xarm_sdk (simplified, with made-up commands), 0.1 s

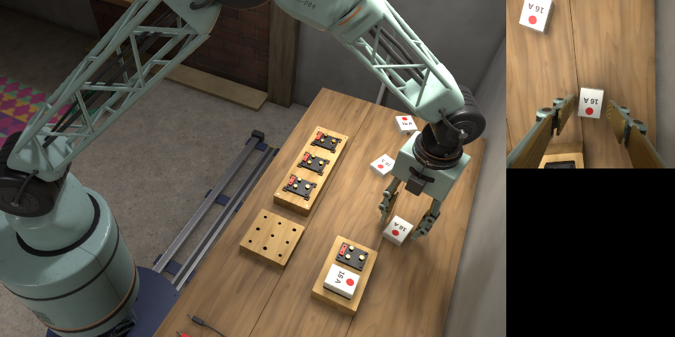R 427 -739 53, 0 0 -100, -21 -98 0, 68. Base. Camera -238 -691 886, 58 32 -75, 48 -88 0
arm.set_servo_cartesian([427.0, -739.5, 52.9, 179.9, 0.0, -12.1])
arm.set_gripper_position(331)
base.move(0.0, 0.0, 0.0)

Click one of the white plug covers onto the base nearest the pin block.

arm.set_servo_cartesian([427.3, -739.1, 38.9, 179.8, 0.0, -12.1])
base.move(-0.1, 0.0, 0.0)
